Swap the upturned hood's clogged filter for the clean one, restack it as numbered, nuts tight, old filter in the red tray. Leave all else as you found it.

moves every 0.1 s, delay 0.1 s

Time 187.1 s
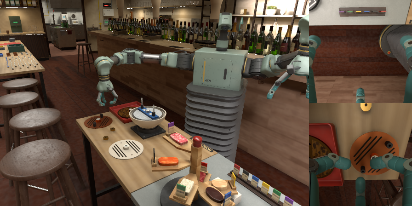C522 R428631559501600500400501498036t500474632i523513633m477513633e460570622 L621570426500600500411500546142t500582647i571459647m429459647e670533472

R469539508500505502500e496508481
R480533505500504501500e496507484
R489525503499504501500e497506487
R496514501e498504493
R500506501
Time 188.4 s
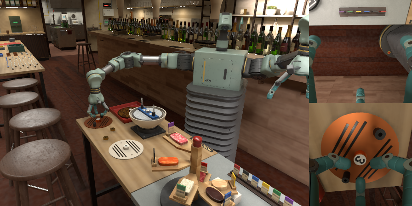C522 R414649562500600500400500507036t500474632i523513633m477513633e458574615 L621570426500600500411500546142t500582647i571459647m429459647e670533472

hold
R502508500
R502517500
R502523501
R501520500
R501515500500500500500
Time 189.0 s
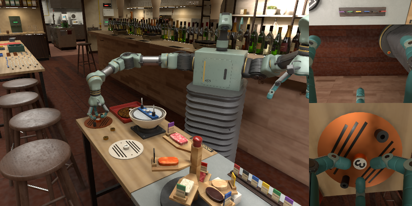C522 R414654562500600500400500507036t500474632i523513633m477513633e458575614 L621570426500600500411500546142t500582647i571459647m429459647e670533472

R501510500
R501505501
hold
hold
Rt500505501i496498500m504498500
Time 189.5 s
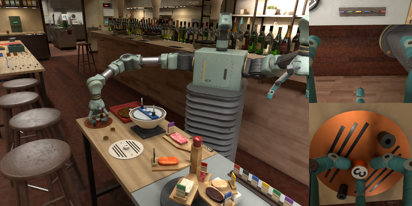C522 R414659562500600500400500507036t500474632i523513633m477513633e458577613 L621570426500600500411500546142t500582647i571459647m429459647e670533472

hold
Rt500505500i496498500m504497500
Rt500499500i496498500m504497500
Ri496498500m504497500
Rt500499500i499500500m501500500
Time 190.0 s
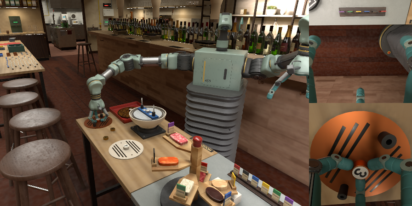C522 R414659562500600500400500507028t500477633i518510633m482510633e458577613 L621570426500600500411500546142t500582647i571459647m429459647e670533472

Rt500504498i495497497m505497497
R502499500t500508496i490495493m510495493
Rt500509495i488494492m512494492
Rt500506497i491495494m509495494
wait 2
R501489500
R501479500
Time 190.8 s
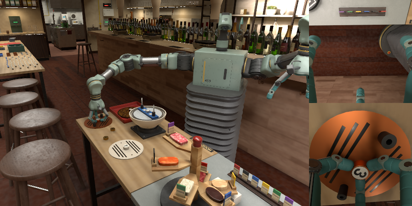C522 R414659562500600500400500507024t500479632i517510632m483510632e458577613 L621570426500600500411500546142t500582647i571459647m429459647e670533472

R501463500m510495494
R503450501500498500500m509496495
R507439499500496500500t500506496i490495494m510495494
R512433497500493500500t500507496i489494493m512494493
R520433494500491500500t500508495i488493492m513493492
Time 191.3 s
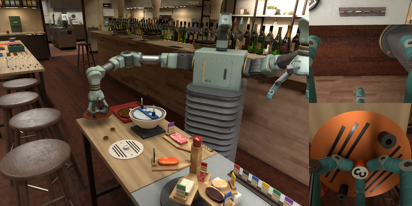C522 R415642562500600500400500504024t500479632i517510632m483510632e458572616 L621570426500600500411500546142t500582647i571459647m429459647e670533472

R528435490500489500500
R538441487501488500500
R545447485501488500500
R552454483501487500500
R556460481500486500500
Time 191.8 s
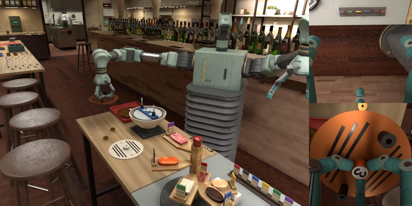C522 R428617557500600500401500488024t500479632i517510632m483510632e459566620 L621570426500600500411500546142t500582647i571459647m429459647e670533472

R561467479500485500500
R563472479500485499500e499486487
R565478478500485499500e499484485
R566483478500486499500
R567488478500486499500
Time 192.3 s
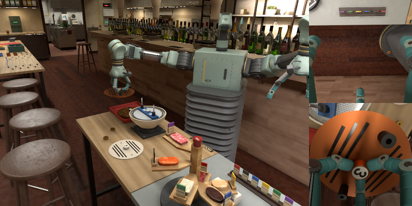C522 R454605548500600500406500467024t500479632i517510632m483510632e459561618 L621570426500600500411500546142t500582647i571459647m429459647e670533472

R567493478500487499500
R565498478500487499500
R563503478500488500500
R555509481500489500500
R545513485500490499500
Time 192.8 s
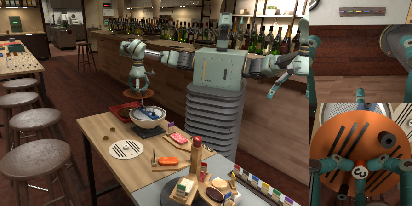C522 R482604539499600500414499449024t500479632i517510632m483510632e459556606 L621570426500600500411500546142t500582647i571459647m429459647e670533472

R530517491499492499500i487494492m512494492
R517518495499494499500
R507514499
hold
hold
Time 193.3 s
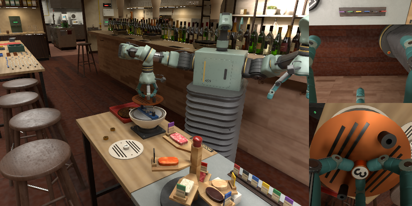C522 R492611535500600500419500441024t500479632i517510632m483510632e458557597 L621570426500600500411500546142t500582647i571459647m429459647e670533472

hold
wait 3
R500499501
hold
hold
hold
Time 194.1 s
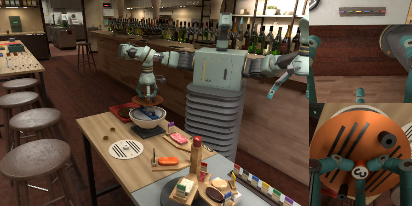C522 R491612535500600500419500441024t500479632i517510632m483510632e458558597 L621570426500600500411500546142t500582647i571459647m429459647e670533472

R500500501
R500501501500501500500
R501503501
R501503501
R501504502
R501504501
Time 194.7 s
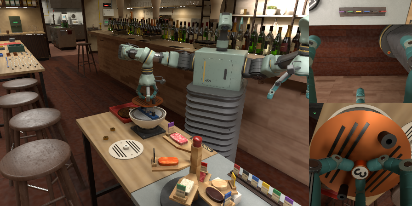C522 R491613535500600500419500442024t500479632i517510632m483510632e458559597 L621570426500600500411500546142t500582647i571459647m429459647e670533472

R500504501
R500503500
hold
R502500500
R502500501
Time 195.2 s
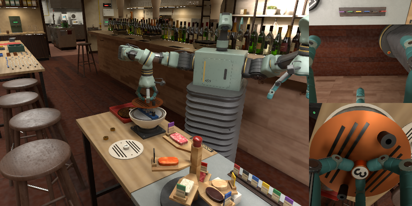C522 R491615535500600500419500442024t500479632i517510632m483510632e458560597 L621570426500600500411500546142t500582647i571459647m429459647e670533472

hold
R501500502
hold
R500499502t500508495i487495492m513494492
R499499501
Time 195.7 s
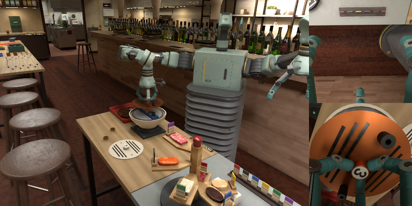C522 R491616535500600500419500442024t500479632i517510632m483510632e458560597 L621570426500600500411500546142t500582647i571459647m429459647e670533472

R499500501
R500500500
hold
R502499500
R501501501
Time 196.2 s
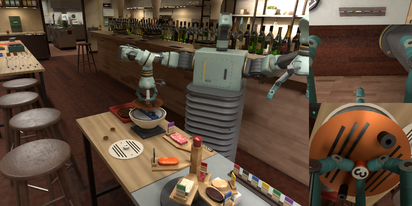C522 R491617535500600500419500442024t500479632i517510632m483510632e458560597 L621570426500600500411500546142t500582647i571459647m429459647e670533472

R501504501
R501505501
R501505501
R501504501
hold
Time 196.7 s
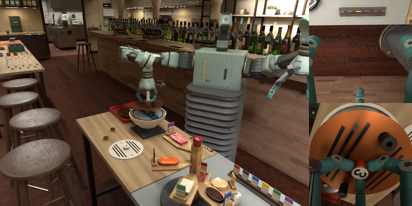C522 R491619535500600500419500442024t500479632i517510631m483510633e458561597 L621570426500600500411500546142t500582647i571459647m429459647e670533472

hold
hold
hold
R501502501
R501507501
R501510501
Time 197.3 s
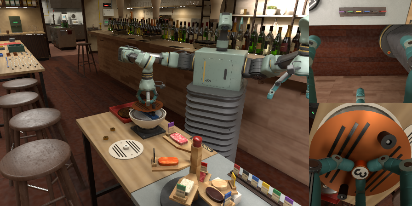C522 R491620535500600500419500442024t500479632i517510632m483510632e458562597 L621570426500600500411500546142t500582647i571459647m429459647e670533472

R500509501
R500506501
R500504501t500506497i490496495m511496494
R501502501t500502499i496498498m504498498
Rt500499500i500501500m499500500
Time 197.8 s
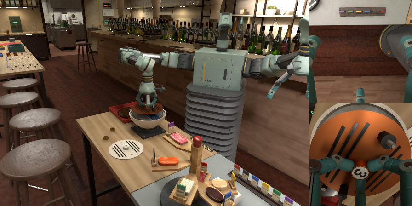C522 R491624535500600500419500442024t500479632i517510632m483510632e457564597 L621570426500600500411500546142t500582647i571459647m429459647e670533472

Rt500498500i502501500m498501500
Rt500497500i503502500m497502500
Rt500496500i503502500m497502500
Rm497502500
Ri502501500m497502500
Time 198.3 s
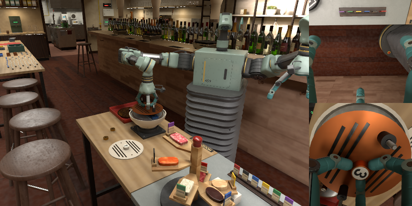C522 R491624535500600500419500442031t500476632i520512632m480512633e457564597 L621570426500600500411500546142t500582647i571459647m429459647e670533472

Rm498501500
Rt500499501
Ri501500500
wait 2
R501488501
R501476501
R501463501
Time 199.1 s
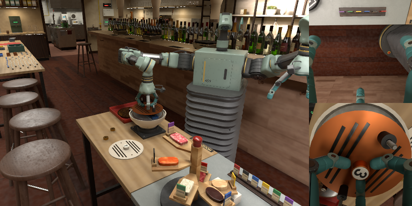C522 R491624535500600500419500442037t500473633i522513632m477513633e457564597 L621570426500600500411500546142t500582647i571459647m429459647e670533472

R500457500
R497459494
R493466487
R486475474
R480483462
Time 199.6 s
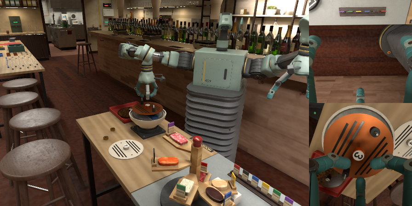C522 R490608534500600500419500442037t500473633i523513632m477513633e459556596 L621570426500600500411500546142t500582647i571459647m429459647e670533472

R474493452
R471502446
R470512445
R471519446
R472528450
